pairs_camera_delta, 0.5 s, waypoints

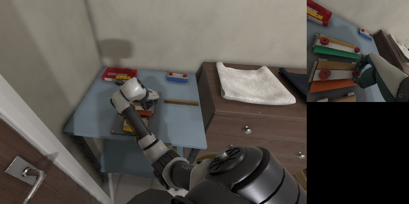R -31 21 752, -2 70 71, 57 -57 58, 17, tips 15 30 124, 23 62 125, 5 63 124, -10 43 56, -22 41 51. Base. Head -39 44. Camera 611, 2 -70 -72

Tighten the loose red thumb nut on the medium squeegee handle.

position x=+1 y=+1 z=+1 rotation rx=-0.1 ry=+4.1 rz=+3.9 grip=+8 thumb thumb_x=+0 thumb_y=-5 thumb_z=+0 index index_x=+0 index_y=+5 index_z=+0 middle middle_x=+0 middle_y=+5 middle_z=+0 ring ring_x=+0 ring_y=-1 ring_z=+0 little little_x=+1 little_y=+0 little_z=+0 | base forward=+0 left=+0 turn_left=+0.0 | head pan=+0.1 tilt=+0.0
